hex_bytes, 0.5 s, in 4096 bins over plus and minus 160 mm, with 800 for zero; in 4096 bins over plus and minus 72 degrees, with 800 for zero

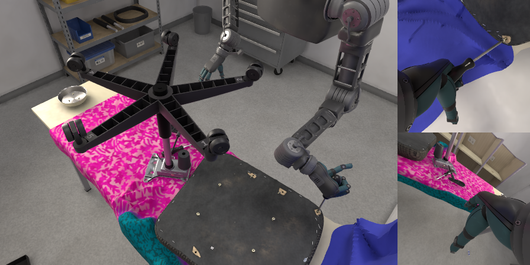R 72 886 1224, 0 100 0, -81 0 -59, 96, tips 15 -12 123, 21 106 124, 4 106 125, -13 107 122. L 475 795 539, 97 22 12, -7 -22 97, 25, tips -23 5 113, 20 -36 72, 5 -34 71, -9 -28 65. Base. Camera 1023, 0 71 70, 100 0 0

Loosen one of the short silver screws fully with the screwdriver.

8008008008008008000008008008008008008008008008008008008007E4803801800800800BCC800800800800800800800800800800800800800800800
